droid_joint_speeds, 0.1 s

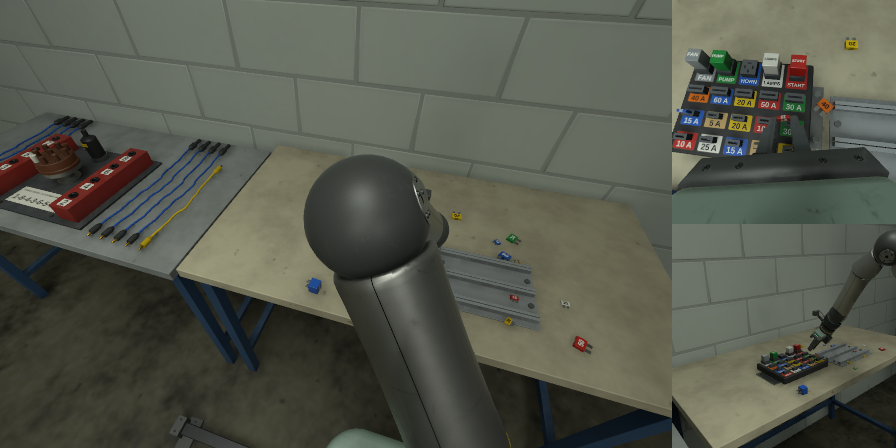R joints -61 37 -54 123 107 22 92, 571 143 91, 59 10 -80, 17 -98 0, 18. Torso joints 519. Base. Camera 10 173 688, 67 20 -71, 28 -96 0

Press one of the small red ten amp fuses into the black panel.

[-0.72, 0.69, -0.35, -0.01, 1.44, -0.12, -0.01, 1.00, -0.013, 0.000, 0.000, 0.00]
